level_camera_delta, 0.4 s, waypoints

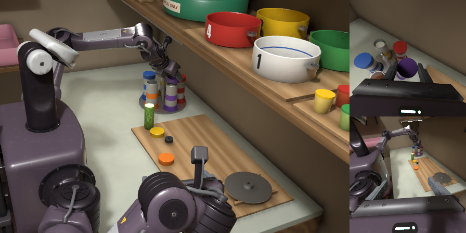R 29 500 620, -21 36 91, 98 0 22, 110. L 32 663 1479, 42 71 57, 81 0 -59, 53. Base. Camera 827, 3 50 87, 100 -5 0

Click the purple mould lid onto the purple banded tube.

R500500500 L492513516500496500490 B500500500
